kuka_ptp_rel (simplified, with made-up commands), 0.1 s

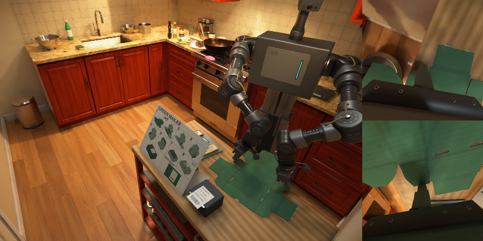R joints 77 -12 -122 71 -77 -2 94, 444 -51 33, -4 -32 -95, 99 -13 0, 0. L joints 77 17 -118 89 -76 -19 69, 481 246 33, 4 32 -95, 99 -12 0, 0. Torso joints 862. Base. Camera 1358 215 924, -66 -47 -58, -59 81 3

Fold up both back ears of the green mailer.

R: PTP_REL {A1 0.22, A2 1.85, A3 0.56, A4 2.39, A5 0.91, A6 -0.99, A7 0.35}
R: GRIP(0.5)
L: PTP_REL {A1 0.02, A2 1.84, A3 0.40, A4 0.32, A5 1.65, A6 0.28, A7 -2.06}
L: GRIP(0.1)
